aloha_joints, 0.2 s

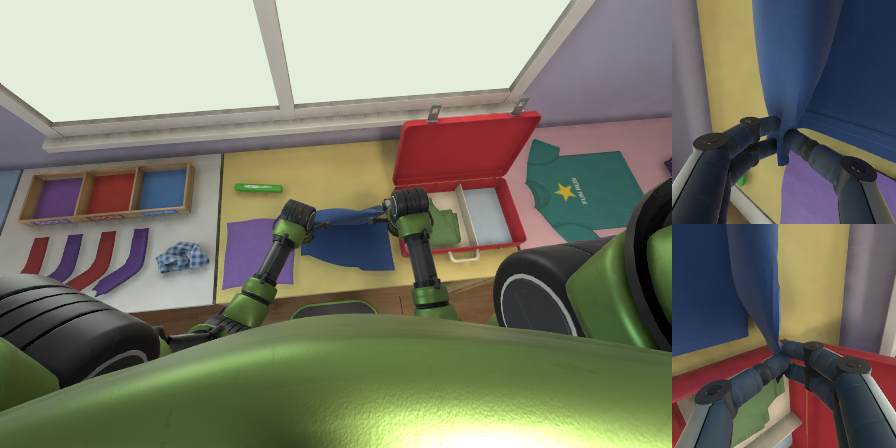R joints -3 -17 113 -1 -99 2, 434 -209 175, 61 0 -79, 79 3 61, 0, tips 0 -5 142, 12 7 144, -12 6 144. L joints -27 -6 91 1 -87 27, 461 65 99, 61 0 -79, -79 2 -61, 2, tips 0 8 142, 12 -11 145, -12 -11 145. Torso joints 761. Base. Head -6 69. Camera 88 -6 1001, 36 -4 -93, -10 -100 0
[-0.479, -0.097, 1.581, 0.014, -1.527, 0.464, 0.01, 0.000, 0.008, 0.142, 0.012, -0.011, 0.145, -0.012, -0.011, 0.145, -0.056, -0.290, 1.978, -0.019, -1.733, 0.034, 0.00, 0.000, -0.005, 0.142, 0.012, 0.007, 0.144, -0.012, 0.006, 0.144, 0.761, 0.000, 0.000, 0.000, -0.098, 1.201]

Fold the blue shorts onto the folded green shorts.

[-0.502, -0.120, 1.586, 0.000, -1.510, 0.476, 0.00, 0.000, -0.007, 0.135, 0.012, 0.004, 0.139, -0.012, 0.003, 0.139, -0.047, -0.355, 1.997, 0.007, -1.676, 0.055, 0.00, 0.000, 0.009, 0.134, 0.012, -0.004, 0.139, -0.012, -0.006, 0.138, 0.761, 0.000, 0.000, 0.000, -0.096, 1.200]
